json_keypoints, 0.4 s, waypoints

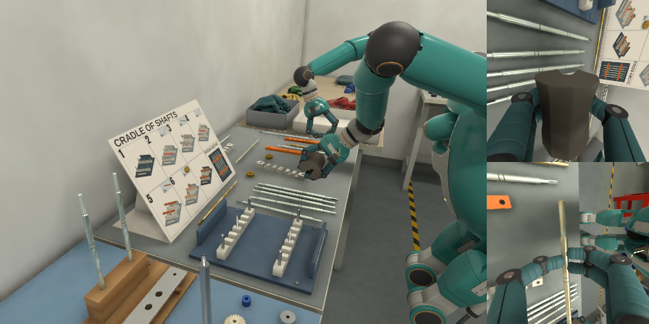R 483 -104 128, -45 2 -89, -89 3 45, 2, tips 0 -13 129, 12 6 130, -12 6 130. L 504 149 107, 66 0 -75, 75 0 66, 13, tips 0 17 146, 12 -14 147, -12 -13 147. Base. Camera 357 1033 554, 34 -84 -43, -93 -38 1
{"right": {"points": [537.7, -106.7, 234.5, 493.3, -104.6, 122.4, 473.4, -104.0, 132.6], "thumb": [0.0, -13.3, 129.1], "index": [11.5, 6.1, 130.3], "middle": [-11.5, 6.2, 130.4]}, "left": {"points": [424.4, 148.6, 196.6, 516.5, 148.6, 117.8, 491.5, 148.7, 95.6], "thumb": [0.0, 17.1, 145.8], "index": [11.5, -13.8, 146.8], "middle": [-11.5, -13.1, 146.8]}, "base": [0.0, 0.0, 0.000]}

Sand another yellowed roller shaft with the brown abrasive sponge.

{"right": {"points": [508.2, -113.0, 213.9, 480.9, -111.2, 96.7, 461.9, -110.8, 102.8], "thumb": [0.0, 3.6, 117.0], "index": [11.5, -8.6, 120.6], "middle": [-11.5, -11.2, 115.9]}, "left": {"points": [441.3, 165.0, 217.5, 539.6, 165.1, 141.9, 490.2, 165.4, 103.6], "thumb": [0.0, 35.2, 145.8], "index": [11.5, -34.1, 146.9], "middle": [-11.5, -34.3, 146.9]}, "base": [-0.1, 0.0, 0.000]}
